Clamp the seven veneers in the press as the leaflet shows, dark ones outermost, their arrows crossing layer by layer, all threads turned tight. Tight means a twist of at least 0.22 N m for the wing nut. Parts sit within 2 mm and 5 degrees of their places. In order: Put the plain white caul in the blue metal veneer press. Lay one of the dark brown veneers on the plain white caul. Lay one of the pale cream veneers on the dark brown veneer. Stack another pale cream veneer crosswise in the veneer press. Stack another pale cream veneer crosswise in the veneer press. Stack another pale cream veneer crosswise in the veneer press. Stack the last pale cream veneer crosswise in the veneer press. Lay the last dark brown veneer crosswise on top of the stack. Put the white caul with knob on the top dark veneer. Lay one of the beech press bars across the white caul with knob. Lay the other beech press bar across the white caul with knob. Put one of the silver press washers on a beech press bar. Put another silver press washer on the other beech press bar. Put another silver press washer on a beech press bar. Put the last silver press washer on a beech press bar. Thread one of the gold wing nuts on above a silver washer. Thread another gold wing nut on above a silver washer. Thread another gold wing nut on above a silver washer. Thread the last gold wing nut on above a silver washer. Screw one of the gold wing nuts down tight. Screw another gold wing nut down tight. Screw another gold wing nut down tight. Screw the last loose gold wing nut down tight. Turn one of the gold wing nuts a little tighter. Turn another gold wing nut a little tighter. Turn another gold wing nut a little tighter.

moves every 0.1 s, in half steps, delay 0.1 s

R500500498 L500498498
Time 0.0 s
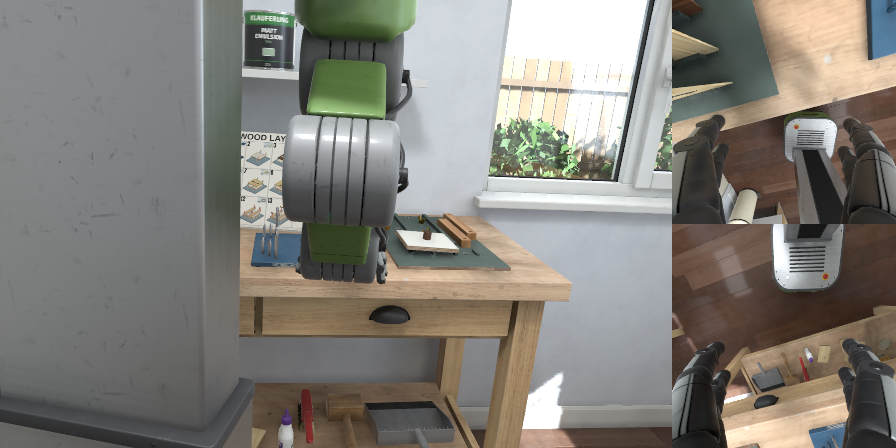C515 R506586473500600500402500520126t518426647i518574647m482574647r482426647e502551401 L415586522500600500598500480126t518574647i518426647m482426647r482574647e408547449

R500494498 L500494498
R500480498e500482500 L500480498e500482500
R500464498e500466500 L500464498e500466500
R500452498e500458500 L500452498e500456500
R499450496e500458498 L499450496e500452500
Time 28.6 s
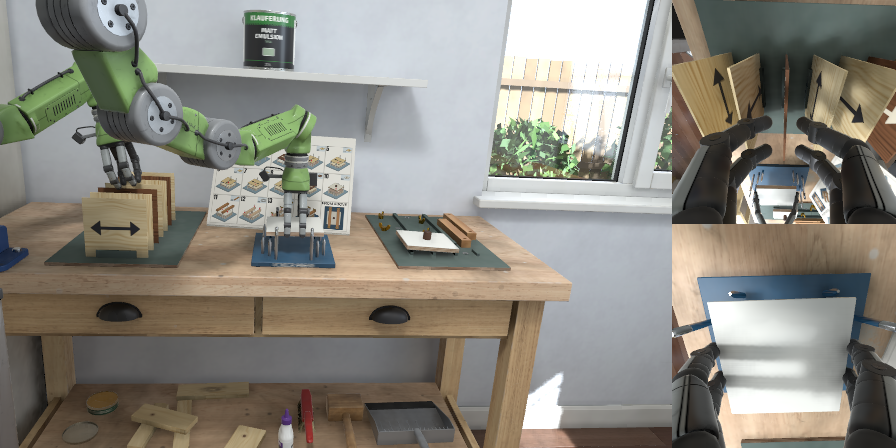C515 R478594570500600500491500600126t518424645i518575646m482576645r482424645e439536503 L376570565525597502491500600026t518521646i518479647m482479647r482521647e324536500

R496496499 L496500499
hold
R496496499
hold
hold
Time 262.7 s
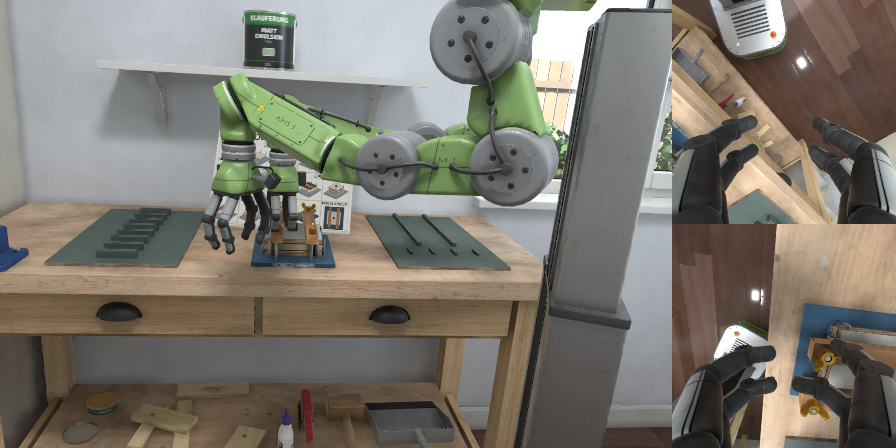C515 R473587533500600500477500597060t519485631i518560648m482516631r482484631e549534525 L458577479500600501443501417060t518538647i518462647m482462646r482538646e523532442

R543498500
R542500486
R532500474i500498500
R518500466i500497501
R500500467i500496501
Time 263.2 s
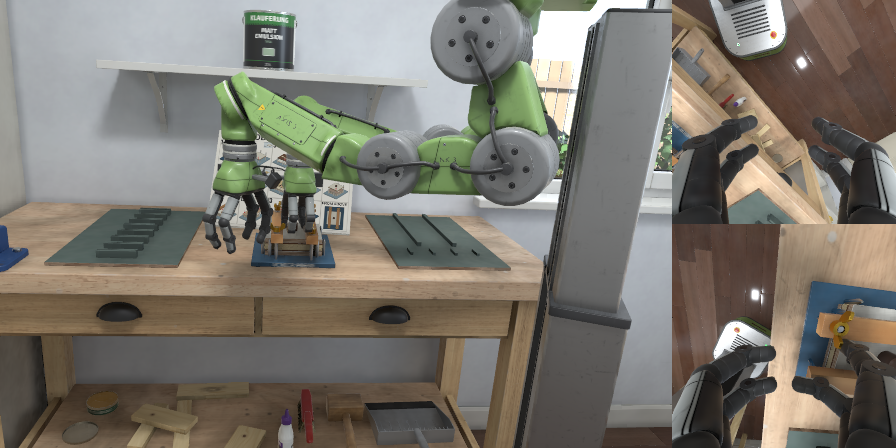C515 R482587531500600500477500597067t519485631i518568647m482516631r482484631e558535524 L458576480500600501443500418060t518538647i518462647m482462646r482538646e523532442

R483500473
R469500483
R461498497
R457500512i500499500
R466500524i500502500
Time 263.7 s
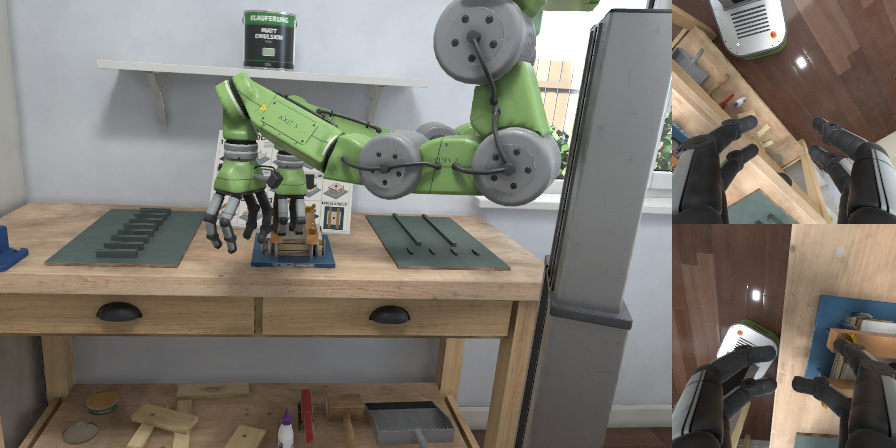C515 R476587527500600500478500598061t519485631i518562649m482516631r482484631e553534523 L458576480500600501443500418060t518538647i518462647m482462646r482538646e523532442

R485500531
R504498534
R523498526
R535498516i500502499
R541498503
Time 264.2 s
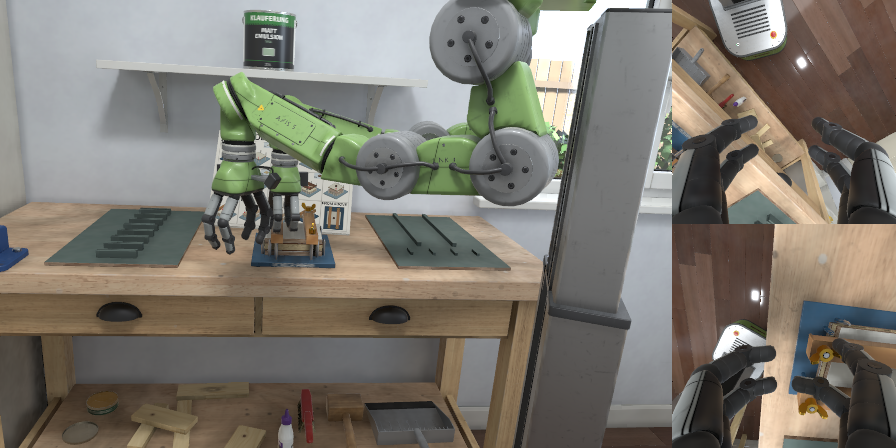C515 R476587534500600500477500597063t519485631i518564649m482516631r482484631e552534525 L458577480500600501443501418060t518538647i518462647m482462646r482538646e523532442

R541498489
R532500476
R521498472
R511480484i500497501
R506464497
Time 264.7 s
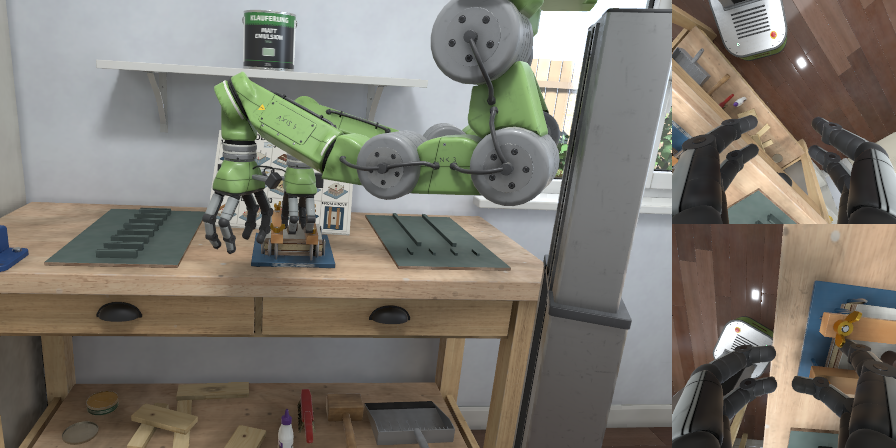C515 R483586530500600500477500597068t519485631i518568647m482516631r482484631e559533523 L458577480500600501443500418060t518538647i518462647m482462646r482538646e523532442

R500472502
R500490502
hold
hold
R508498533
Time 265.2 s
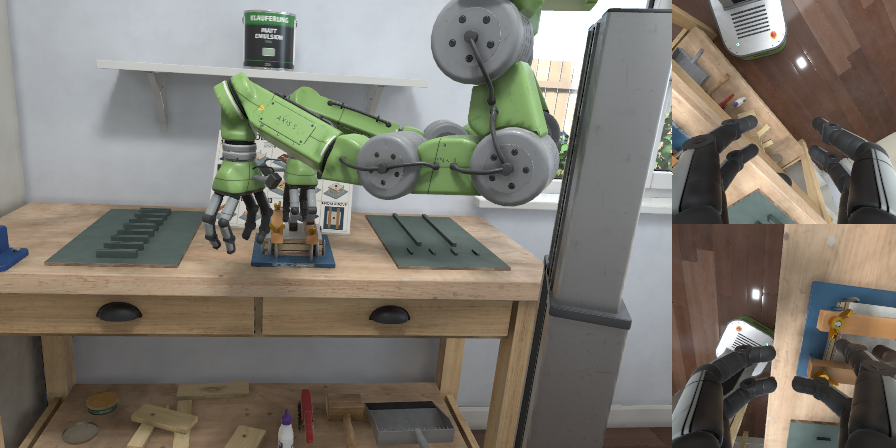C515 R483582531500600500477500597065t519485631i518566648m482516631r482484631e559532524 L458577480500600501443501418060t518538647i518462647m482462646r482538646e523532442

R514498569
R521498594
R523496608
R523496616
R523496616
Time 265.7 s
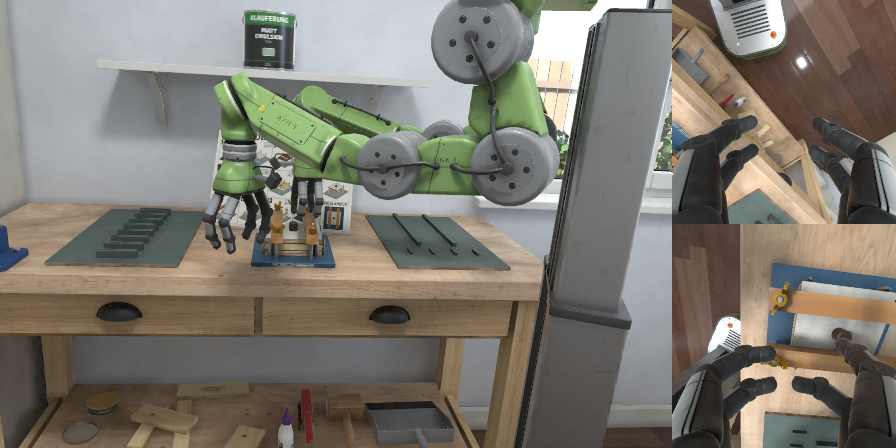C515 R487582553500600499477501597065t519485631i518566648m482516631r482484631e559532528 L458577480500600501443501418060t518538647i518462647m482462646r482538646e523532442

R523496614
R522496610
R521496592
R516498568
R519510537
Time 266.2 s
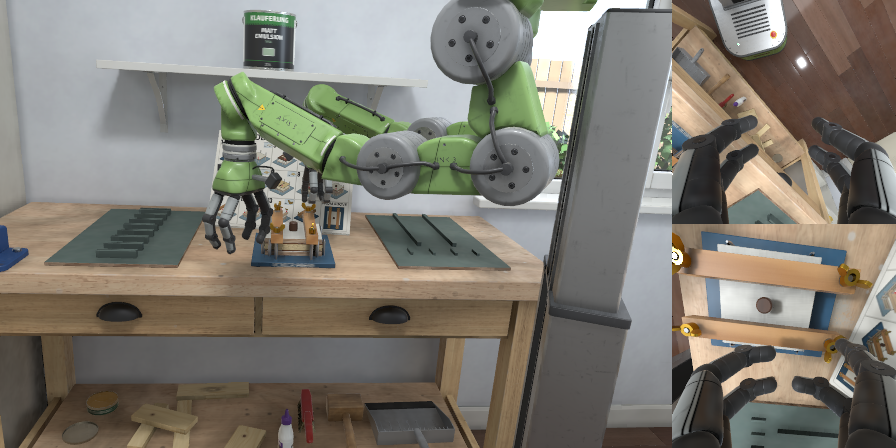C515 R492581583500600499477501597065t519485631i518566648m482516631r482484631e554532540 L458577480500600501443500418060t518538647i518462647m482462646r482538646e523532442

R523520512
R528520497
R526516489
R524510475
R520504462
